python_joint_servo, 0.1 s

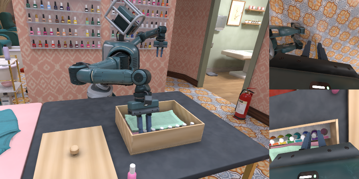R joints 92 125 -84 104 -102 85 45, 184 -680 66, 12 -29 -95, -92 -40 1, 22. L joints 125 65 -94 121 -62 106 -31, 335 264 195, 0 0 -100, 100 0 0, 23. Torso joints 252. Base. Camera 130 -1252 457, 1 93 -36, 100 1 6
right.servo_j([1.610, 2.181, -1.468, 1.814, -1.788, 1.488, 0.787])
right.gripper.move(0.022)
left.servo_j([2.184, 1.130, -1.639, 2.107, -1.089, 1.846, -0.537])
left.gripper.move(0.023)
torso.move(0.252)
base.move(0.000, 0.000, 0.000)

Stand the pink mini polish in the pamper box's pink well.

right.servo_j([1.638, 2.166, -1.409, 1.802, -1.785, 1.570, 0.770])
left.servo_j([2.180, 1.133, -1.641, 2.111, -1.093, 1.842, -0.537])
torso.move(0.254)
